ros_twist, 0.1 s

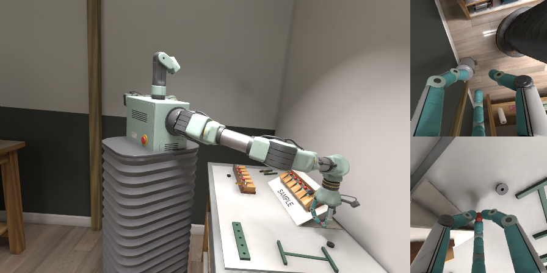R 409 -658 67, 0 0 -100, -94 34 0, 11, tips 0 -13 146, 12 7 147, -12 7 146. L 356 381 198, 0 0 -100, -39 -92 0, 44, tips 0 30 147, 26 -15 147, -26 -15 147. Base. Camera -508 -913 547, 66 72 -21, 74 -66 9

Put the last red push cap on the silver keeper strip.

right_twist: {linear: {x: -0.090, y: 0.231, z: 0.093}, angular: {x: -0.01, y: -0.01, z: -0.26}}
right_gripper: {position: 0.000}
right_thumb: {thumb_x: 0.000, thumb_y: 0.000, thumb_z: 0.000}
right_index: {index_x: 0.000, index_y: 0.000, index_z: 0.000}
right_middle: {middle_x: 0.000, middle_y: 0.000, middle_z: 0.000}
left_twist: {linear: {x: 0.000, y: 0.000, z: 0.000}, angular: {x: 0.00, y: 0.00, z: 0.00}}
left_gripper: {position: 0.044}
left_thumb: {thumb_x: 0.000, thumb_y: 0.000, thumb_z: 0.000}
left_index: {index_x: 0.000, index_y: 0.000, index_z: 0.000}
left_middle: {middle_x: 0.000, middle_y: 0.000, middle_z: 0.000}
cmd_vel: {linear: {x: 0.000, y: 0.000}, angular: {z: 0.00}}
